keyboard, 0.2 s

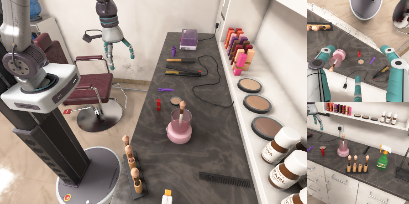R -149 297 578, 2 100 0, 17 0 99, 105, tips 0 -59 124, 51 30 124, -51 30 124. Camera 654, -2 67 74, 100 3 0

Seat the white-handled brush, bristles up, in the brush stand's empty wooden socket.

> d34 f10 s15 k1 q4 l3 x15 thumb 0 4 -1 index -7 -4 0 middle 7 -4 0
